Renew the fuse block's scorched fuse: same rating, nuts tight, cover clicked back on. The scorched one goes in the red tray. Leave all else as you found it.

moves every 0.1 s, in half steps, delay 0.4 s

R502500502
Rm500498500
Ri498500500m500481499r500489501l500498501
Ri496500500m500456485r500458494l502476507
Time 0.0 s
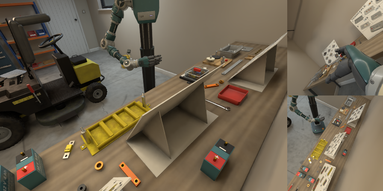C535 R516586495590494544541474413096t515488623i521606624m504606625r487607622l472604602e414572554

Ri495500500m502445462r502437467l506446496
Rm502459456r503449447l507439468
Ri498500500m502482469r502477457l505461455
Rl501489465
Rm500499494r500500496l500501484
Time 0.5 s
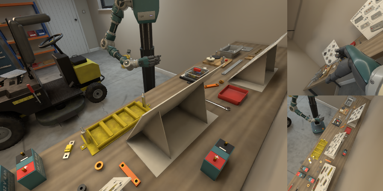C535 R516586496590494544541474413080t515488623i517606624m504561609r488563613l474577609e414572554

Rm500500495r500500498
R502498500r500501495l501500497
R502496496496502500500r500501496
R501492486492508502500r500500498
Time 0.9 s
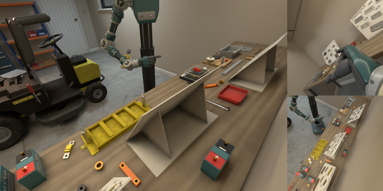C535 R516586496590494544541474413071t515488623i516605624m506543578r490540571l478538564e414572554

R501488476488512503500r500500499e496496494
R500484466484518503500e493494490
R499480456480522503500e493496488
R495476448478526505500e495496490
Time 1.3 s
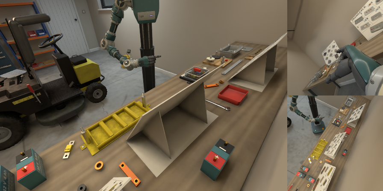C535 R516586494591495542539472412072t515488623i515605624m506543574r490540567l479539560e415572554

R494470440475530509500e495494488
R492466433471534512500e493494486
R488464427471536514500e493494484
R485462423471538518500e493492484
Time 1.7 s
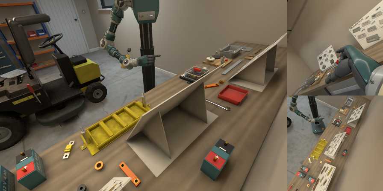C535 R516583486595501531529462412072t515488623i515605624m506543574r490540566l479539560e414571552

R483462423471540522500e493490482
R481464425470538528500e493490482
R476464426472538532500e491490479
R474466430476536537500e491490477
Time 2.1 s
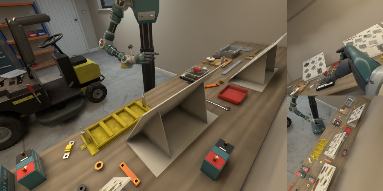C535 R513576470599513506512447416072t515488623i515605624m506543574r490540566l479539560e412570549

R476470436477532541500e491490477
R475472442479528545500
R475476450483522551500e493486476
R476476458485518555500e494484474
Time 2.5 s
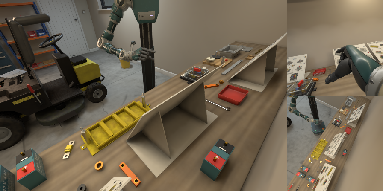C535 R507569451590534472503431428072t515488623i515606624m506543574r490540566l479539560e410567543

R480480469486510557500e494484472
R479482479488504559500e496486472
R481484491490496562500e494486472
R484484501490490562500e494484472
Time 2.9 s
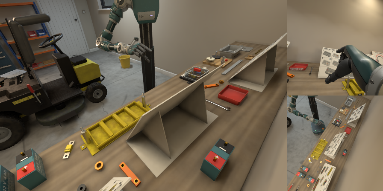C535 R502565440571554455515426435072t515488623i515606624m506543574r490540566l479539560e409565539

R487484511490484560500e496482474
R487484517490478558500e496482474
R489484523491474556500e495482476
R488484529491470552500e495484476
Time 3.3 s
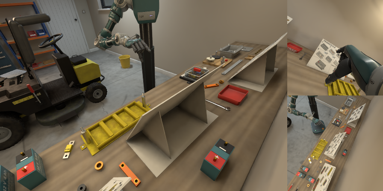C535 R496562436543574448544433441072t515488623i515606624m506543574r490540566l479539560e409562533

R488482531493468548500e495484478
R488484529493468546500e497484478
R488484527493468542500e497484478
R486486525494470538500e497486482
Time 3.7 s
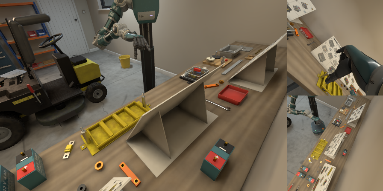C535 R492560440519583448576454455072t515488623i515606624m506543574r490540566l479539560e408559528

R487488523494474532500e499488484
R489488519496478528500e499490486
R489490515497482522500e501492488
R491492511497486516500e501492490
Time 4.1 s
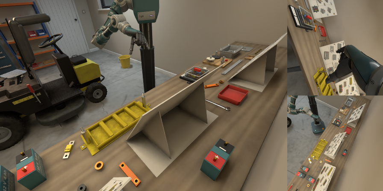C535 R489557445505584446595479476072t515488623i515606624m506543574r490540566l479539560e408556524

R495496510499490512500e498496494
R500496506
hold
hold
